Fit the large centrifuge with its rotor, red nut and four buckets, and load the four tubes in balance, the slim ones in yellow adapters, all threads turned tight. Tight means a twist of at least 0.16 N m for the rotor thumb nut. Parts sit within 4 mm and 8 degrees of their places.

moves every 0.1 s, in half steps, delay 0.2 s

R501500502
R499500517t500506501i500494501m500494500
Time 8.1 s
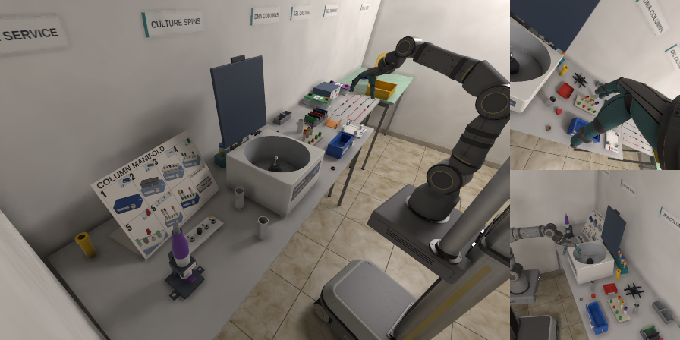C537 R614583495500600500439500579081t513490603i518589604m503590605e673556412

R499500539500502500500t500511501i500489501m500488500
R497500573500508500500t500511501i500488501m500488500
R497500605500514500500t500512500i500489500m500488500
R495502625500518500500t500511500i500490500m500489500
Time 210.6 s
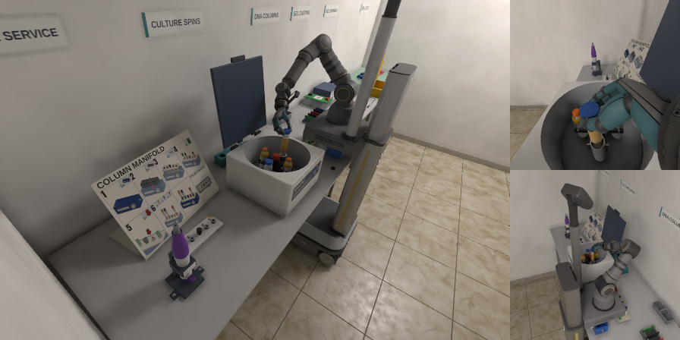C537 R542626488547564439421501439027t513517604i517557606m504556605e585557583

R500524504496500496500
R500528504496500498500
R500534502
R500542504
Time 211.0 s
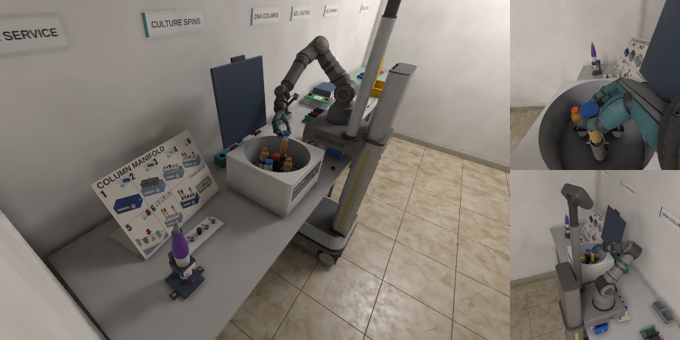C537 R541630488548562438421500439027t513517604i517557606m504556605e582560585

R500550502
R502556502
R502556502
R502550502
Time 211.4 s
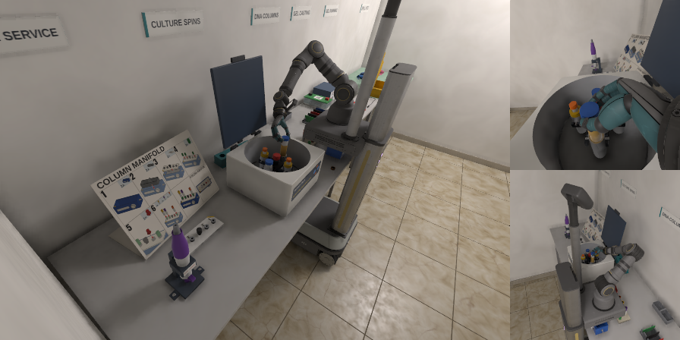C537 R541636488548561437421500439027t513517604i517557606m504556605e578567587

R500544502
R500534502
R500526502
R502514502
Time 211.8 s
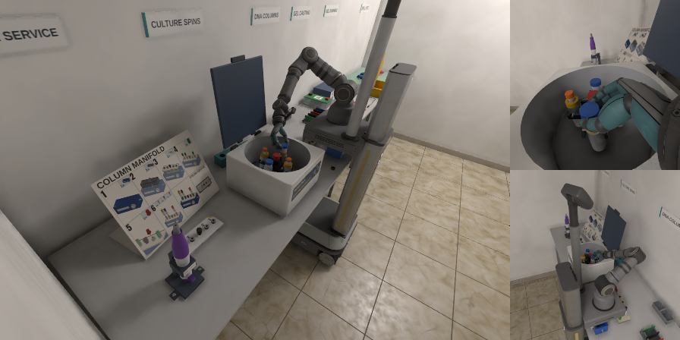C537 R541646488548561437421500439027t513517604i517557606m504556605e573574589

Rt501515497i500487496m499498500
hold
hold
R500498502t502511498i500491497
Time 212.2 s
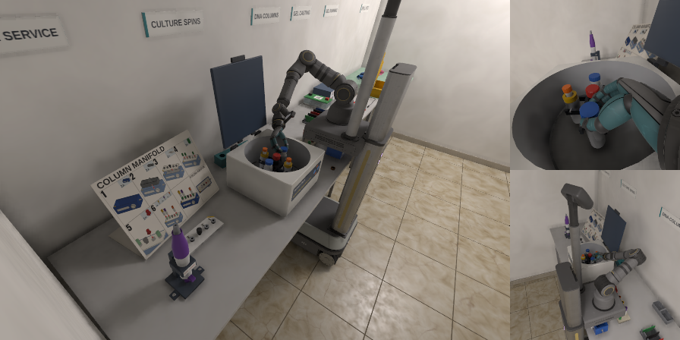C537 R541650488548561437421500439027t513517604i518557606m504556605e571578590

R500500502t501504500i500497500m500499500
R500498502t501500500i500501500m500501500
R500496502t500499500i499501500m500502500
R500484502t500498500i499502500m500502500
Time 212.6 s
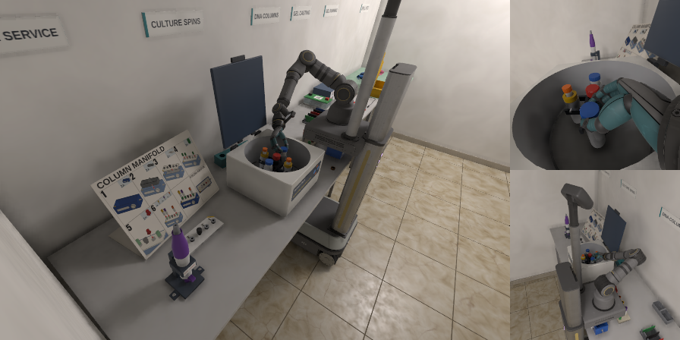C537 R541650488548561437421500439028t512516604i519557605m503557605e571578590

R500470502t500498500i500502500m500503500
R502450502504500504500t500495500i500507500m500507500
R502436502508500508500t501493500i500510500m501511500
R504436500519500515500t501495500i500508500m501508500
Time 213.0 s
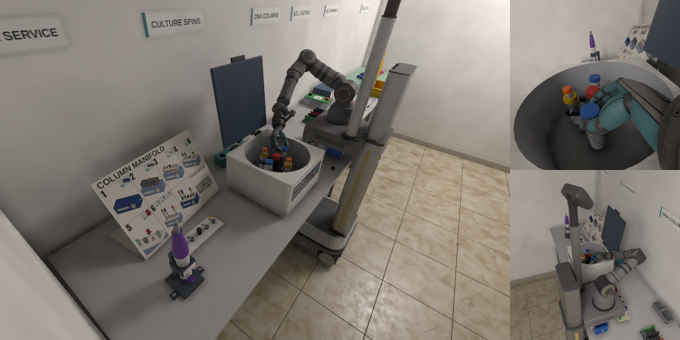C537 R541649488548561437421500439032t512514605i518559606m503559606e572576589

R506444500527500521500t501499500
R508452498533500524500
R508454498536500526500
R510454497536500528500
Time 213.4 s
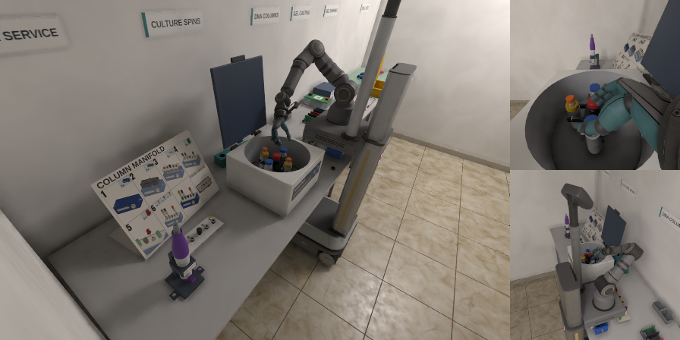C537 R542638488543570443421500439047t513509605i518569606m503569606e580562584

R512456497536498528500
R514456497536498528500
R516456497536498528500
R518456497536500528500
